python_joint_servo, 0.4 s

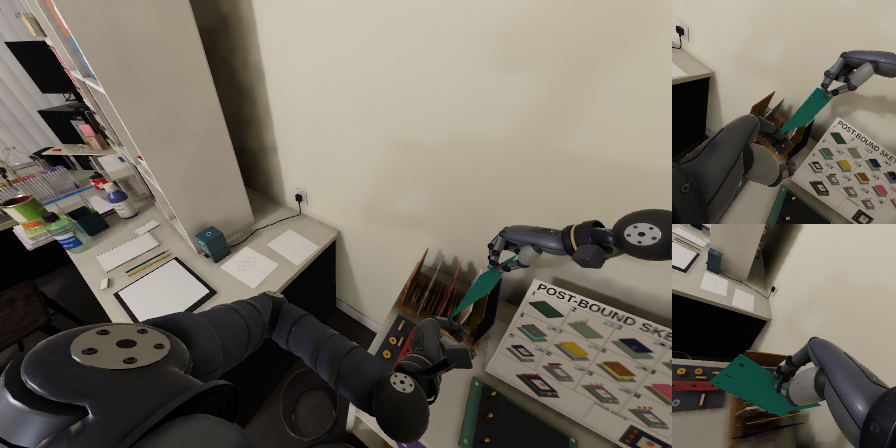R joints 100 45 -103 92 112 -43 -16, 589 -118 345, -1 13 -99, 57 82 10, 0, tips 15 39 124, 24 50 126, 7 51 125, -10 43 55, -22 42 51. L joints 39 16 -84 128 -20 -94 147, 414 -89 275, 47 -75 -46, -82 -57 10, 16, tips 15 -32 124, 24 -63 125, 7 -62 125, -10 -40 66, -22 -39 60. Torso joints 798. Base. Camera 125 41 740, 67 37 -64, 48 -88 0
right.servo_j([1.745, 0.782, -1.797, 1.600, 1.957, -0.749, -0.271])
right.gripper.move(0.000)
right.move_thumb(0.015, 0.039, 0.124)
right.move_index(0.024, 0.050, 0.126)
right.move_middle(0.007, 0.051, 0.125)
right.move_ring(-0.010, 0.043, 0.055)
right.move_little(-0.022, 0.042, 0.051)
left.servo_j([0.687, 0.276, -1.474, 2.237, -0.356, -1.638, 2.563])
left.gripper.move(0.016)
left.move_thumb(0.015, -0.032, 0.124)
left.move_index(0.024, -0.063, 0.125)
left.move_middle(0.007, -0.062, 0.125)
left.move_ring(-0.010, -0.040, 0.066)
left.move_little(-0.022, -0.039, 0.060)
torso.move(0.798)
base.move(0.000, 0.000, 0.000)

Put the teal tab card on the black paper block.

right.servo_j([1.846, 1.088, -1.896, 1.926, 1.763, -0.724, 0.164])
right.move_thumb(0.016, 0.056, 0.117)
right.move_index(0.021, 0.040, 0.122)
right.move_middle(0.006, 0.044, 0.122)
right.move_ring(-0.010, 0.044, 0.055)
right.move_little(-0.021, 0.042, 0.051)
left.servo_j([0.706, 0.318, -1.503, 2.268, -0.453, -1.598, 2.551])
left.move_thumb(0.015, -0.031, 0.124)
left.move_middle(0.006, -0.062, 0.125)
left.move_little(-0.021, -0.039, 0.060)
